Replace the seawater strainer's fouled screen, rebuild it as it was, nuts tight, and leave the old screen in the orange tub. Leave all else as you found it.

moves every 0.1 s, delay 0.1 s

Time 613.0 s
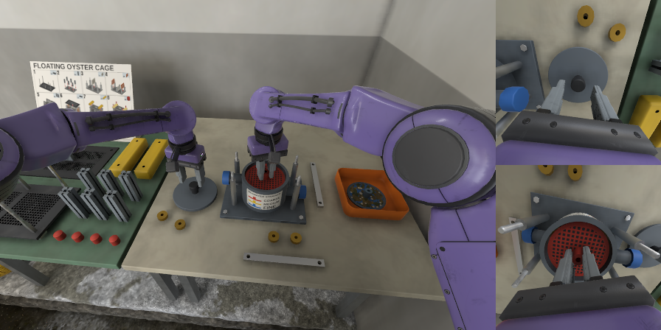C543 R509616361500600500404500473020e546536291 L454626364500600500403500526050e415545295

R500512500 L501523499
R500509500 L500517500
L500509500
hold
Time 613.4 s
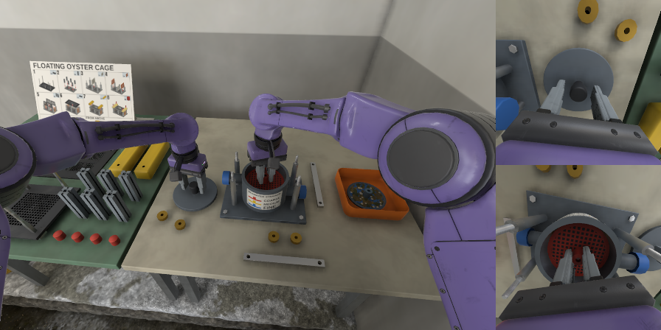C543 R509620361500600500404500473020e546537291 L454633364500600500403500526050e416547296

hold
hold
R500502500500500500521 L500500500500500500460
L500500500500500500460
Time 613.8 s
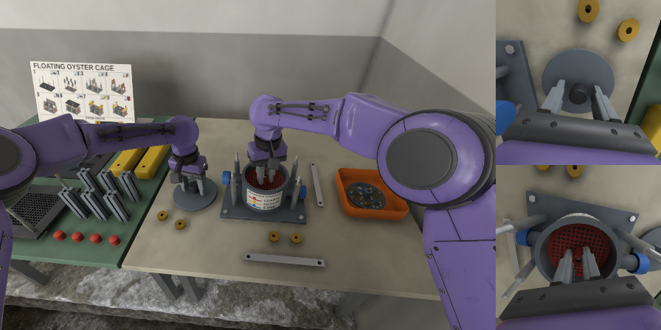C543 R509620362500600500404500473020e546537291 L454634364500600500403500526048e416547296

R500501500 L500500500500500500467
hold
R500496500
R500490500
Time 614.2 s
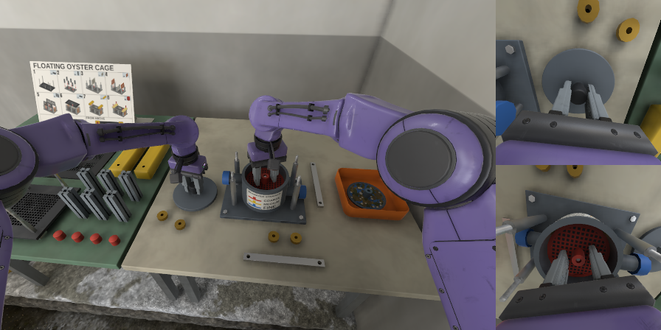C543 R509620361500600500404500473041e546537291 L454634364500600500403500526029e416547296

R500480500 L500497500
R500468500 L500491500
R503458500500501500489 L500480500
R507450501500502500500e509487492 L501466500
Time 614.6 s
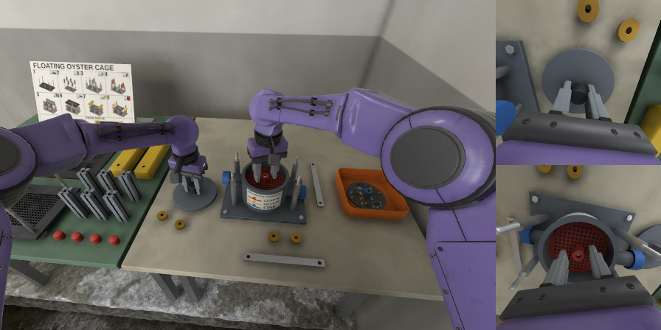C543 R509614361500600500404500473036e546535289 L454633364500600500403500526029e416546296

R520450502500505500500 L501456499e497485491
R537454506500507500500 L501450500
R554465509500510500500 L500449500
R565478512500512500500 L500447500
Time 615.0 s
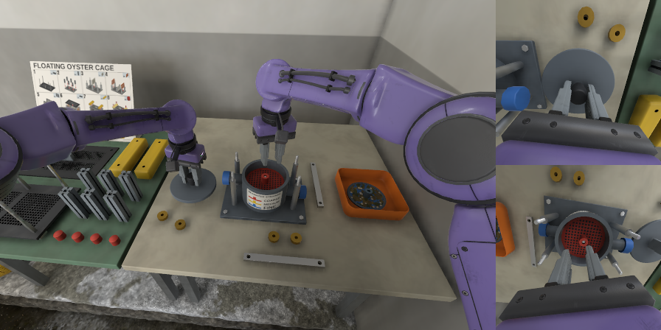C543 R516598363500600500402500478030e552530287 L454620364500600500403500526029e415541293

R571494512499513500500 L503447500
R572509512499514500500 L507448499
R567525511500514500500 L519450499
R558541510500513500500 L537454498e526490500
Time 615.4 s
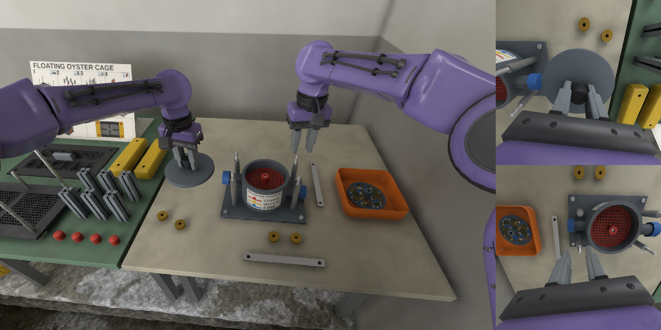C543 R538596367500600500400500493030e562530287 L455603364500600500403500526029e418536290

R545554507500512499500 L554461497
R531564505500510499500 L566469497
R518566503500508499500 L571478497
R509564501 L574485497
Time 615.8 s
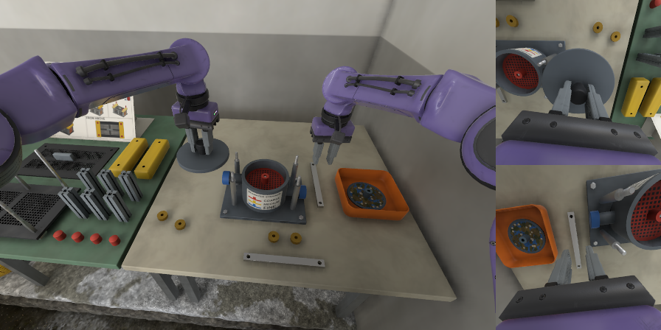C543 R552613369500600499400500506030e566536291 L471591363500600500403500526029e431534291

R503555500 L575491496
R501544499 L576497495
R500530499 L570503495
R500517499 L559512496
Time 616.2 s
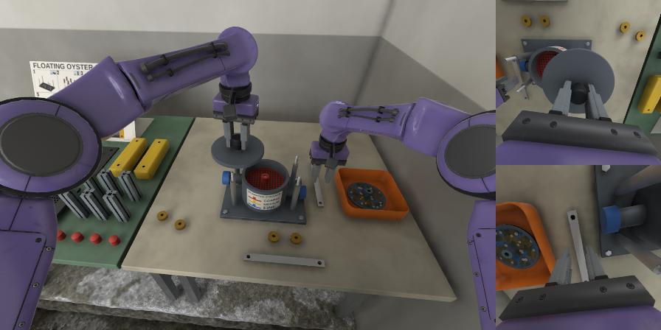C543 R553631369500600499400501509030e566542294 L495589362500600500403500526029e451540293

L542522497
L523534498
L509539499e498510506
L501537500
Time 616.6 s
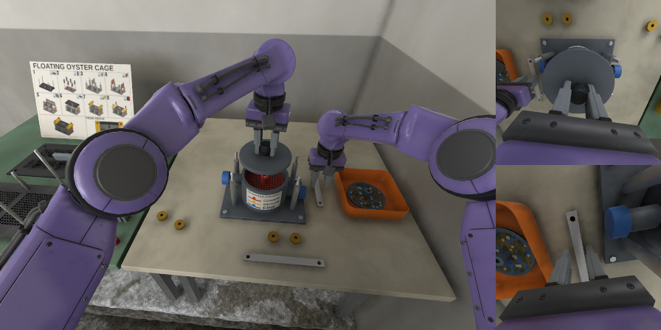C543 R553634369500600500400500509030e566542295 L509596362500600500403500526029e459547294

L499528500
hold
L500506499
hold
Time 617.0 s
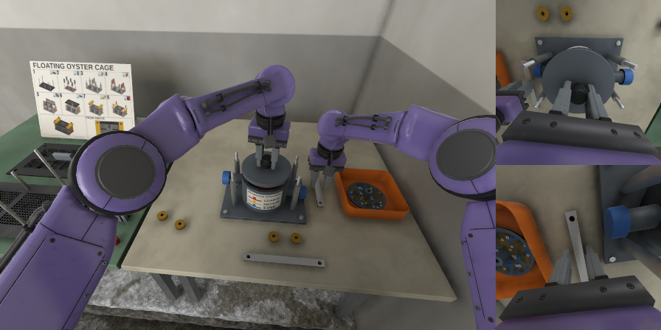C543 R553634369500600499400501509030e566542295 L509605362500600500403500526029e457548295

hold
hold
L499500500
L498501499
L498505499
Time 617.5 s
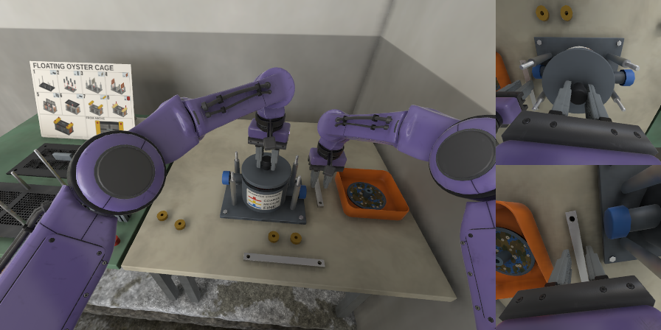C543 R553634369500600500400501509030e566542295 L509606362500600500403500526029e457548296

L499507499
L499509499
L500507499
L500504500
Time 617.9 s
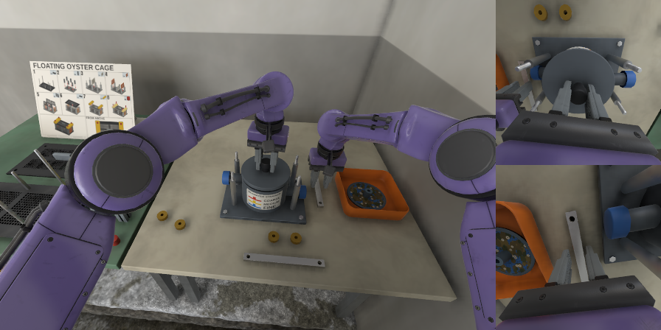C543 R553634369500600500400501509030e566542295 L508608361500600500403500526029e456548296

hold
hold
hold
R500504500 L500500499500500500521
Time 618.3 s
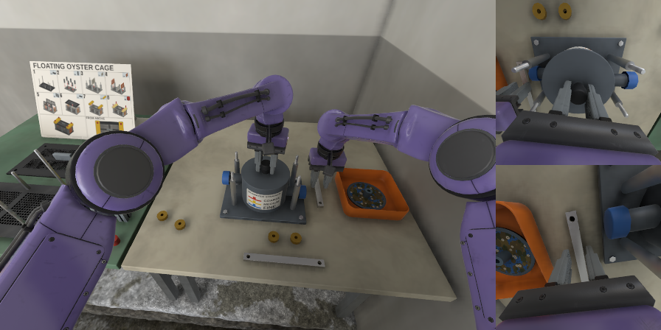C543 R553634369500600500400501509030e566542295 L509609362500600500403500526029e456548296

R500508500
R500512500e504507503 L500495499
R500514500e504507503 L500488500
R500512500e503506503 L500476500500501500500
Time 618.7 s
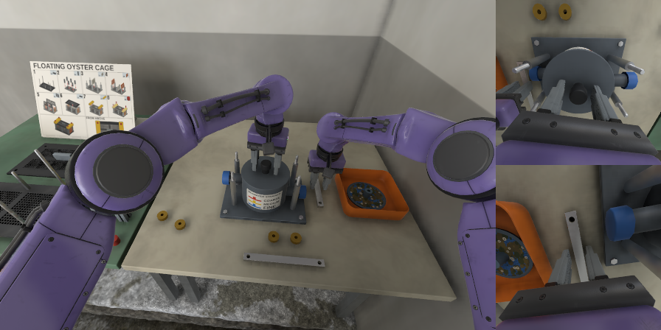C543 R554637369501600499400501509030e566544296 L509608361500600500403500526050e456548296

R499509499 L500467498500502500480
R499505499 L500466490500507500500
R499502499501500500471 L501473479500513500500
L502489462500522500500
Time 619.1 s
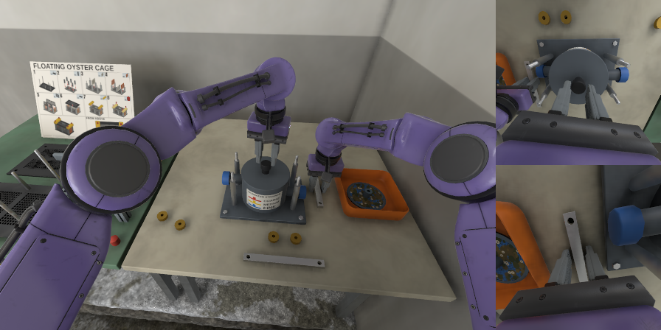C543 R553640369500600500400501509022e566545296 L509599359500600500405500532030e456543294

L503504448500531500500e467466487
R500500500 L503519438500539500500e463472489
R500499500 L503528436500544500500e465482493
R500494500 L503535437499548500500e470491498
